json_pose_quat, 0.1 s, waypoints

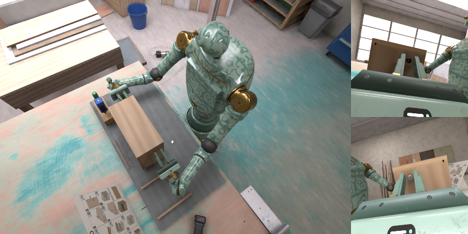R 538 -170 257, 1 90 43, 100 -1 -1, 22. L 540 195 255, 0 -91 42, -100 0 0, 22. Base. Camera 647 444 1183, -28 -35 -89, -83 56 4
{"right": {"position": [0.538, -0.170, 0.257], "rotation": [0.596, -0.382, -0.376, -0.598], "gripper": 0.022}, "left": {"position": [0.540, 0.195, 0.255], "rotation": [0.597, 0.381, -0.379, 0.595], "gripper": 0.022}, "base": [0.000, 0.000, 0.000]}

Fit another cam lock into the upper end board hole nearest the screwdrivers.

{"right": {"position": [0.538, -0.176, 0.257], "rotation": [0.596, -0.381, -0.380, -0.596]}, "left": {"position": [0.539, 0.200, 0.256], "rotation": [0.598, 0.384, -0.379, 0.593]}}
